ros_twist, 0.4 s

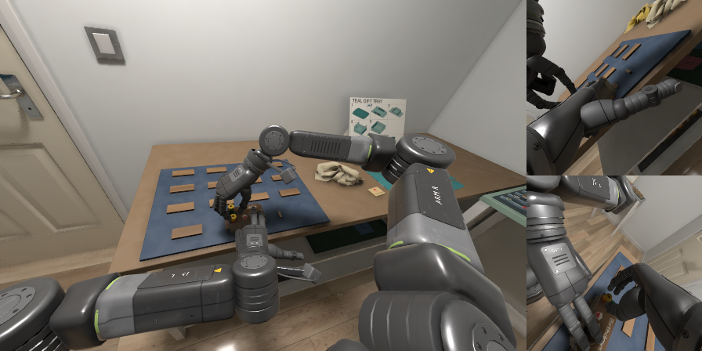R 426 -216 89, 0 0 -100, 20 98 0, 19, tips 14 29 125, 24 64 125, 6 64 126, -10 42 58, -22 41 52. L 338 -235 6, 19 -13 -97, -80 55 -23, 96, tips 120 -16 56, 27 -148 91, 4 -159 94, -9 -30 77, -19 -32 72. Base. Head -38 30. Camera 152 -58 469, 59 -53 -62, -60 -79 10

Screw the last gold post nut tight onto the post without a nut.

right_twist: {linear: {x: 0.003, y: 0.001, z: -0.020}, angular: {x: 0.05, y: 0.01, z: 1.78}}
right_gripper: {position: 0.021}
right_thumb: {thumb_x: 0.000, thumb_y: 0.000, thumb_z: 0.000}
right_index: {index_x: 0.000, index_y: 0.000, index_z: 0.000}
right_middle: {middle_x: 0.000, middle_y: 0.000, middle_z: 0.000}
right_ring: {ring_x: 0.000, ring_y: -0.003, ring_z: 0.009}
right_little: {little_x: 0.002, little_y: -0.003, little_z: 0.009}
left_twist: {linear: {x: 0.001, y: 0.000, z: 0.000}, angular: {x: 0.00, y: 0.00, z: 0.00}}
left_gripper: {position: 0.096}
left_thumb: {thumb_x: 0.000, thumb_y: 0.000, thumb_z: 0.000}
left_index: {index_x: 0.003, index_y: 0.000, index_z: -0.001}
left_middle: {middle_x: 0.002, middle_y: -0.003, middle_z: -0.004}
left_ring: {ring_x: 0.000, ring_y: 0.000, ring_z: 0.000}
left_little: {little_x: 0.000, little_y: 0.000, little_z: 0.000}
cmd_vel: {linear: {x: 0.000, y: 0.000}, angular: {z: 0.000}}
head: {pan: 0.00, tilt: 0.00}
